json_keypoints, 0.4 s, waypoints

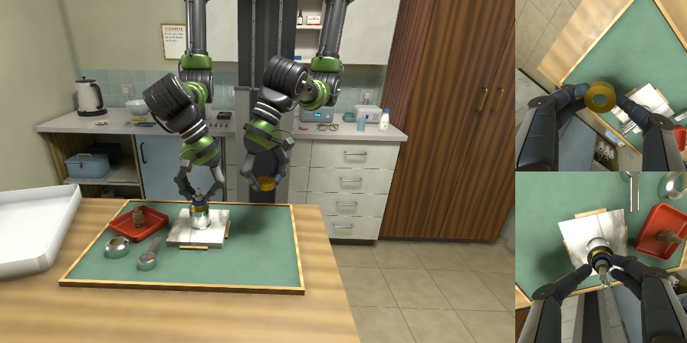R 519 -150 999, -8 -11 -99, -10 -99 11, 25, tips 0 -22 145, 12 21 147, -12 21 147. L 517 8 1037, -7 8 -99, 64 -76 -11, 33, tips 0 26 145, 12 -24 145, -12 -25 146. Base. Camera 1117 4 1343, -90 -2 -43, -3 100 2
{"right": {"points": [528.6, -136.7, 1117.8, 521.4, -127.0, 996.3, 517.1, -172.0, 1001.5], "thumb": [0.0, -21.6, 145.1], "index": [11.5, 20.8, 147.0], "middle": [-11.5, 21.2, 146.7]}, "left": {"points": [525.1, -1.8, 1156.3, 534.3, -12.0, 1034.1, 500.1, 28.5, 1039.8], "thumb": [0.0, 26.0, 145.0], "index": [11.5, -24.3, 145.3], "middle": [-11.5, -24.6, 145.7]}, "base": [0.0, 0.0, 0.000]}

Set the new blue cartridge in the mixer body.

{"right": {"points": [527.8, -136.5, 1118.3, 520.3, -131.5, 997.2, 516.8, -167.2, 1001.4], "thumb": [0.0, -17.6, 146.1], "index": [11.5, 14.8, 147.0], "middle": [-11.5, 16.2, 146.7]}, "left": {"points": [525.2, -1.8, 1156.4, 529.7, -6.3, 1035.0, 505.0, 22.9, 1039.1], "thumb": [0.0, -5.9, 132.0], "index": [11.5, 0.7, 135.2], "middle": [-11.5, 0.5, 135.7]}, "base": [0.1, 0.0, 0.000]}
